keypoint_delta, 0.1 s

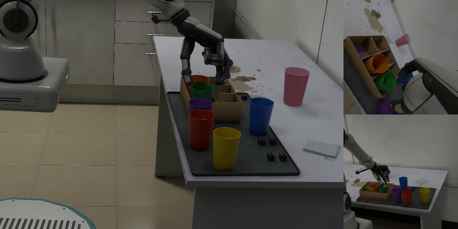R 140 591 1687, 11 91 -41, 93 5 36, 83, tips 21 14 177, 34 119 178, 9 119 178, -14 57 94, -30 56 84. Camera 739, 2 39 92, 100 -6 0

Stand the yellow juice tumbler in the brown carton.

R509488474486496500493505503t500500500i500500500m500500500r500500500l500500500
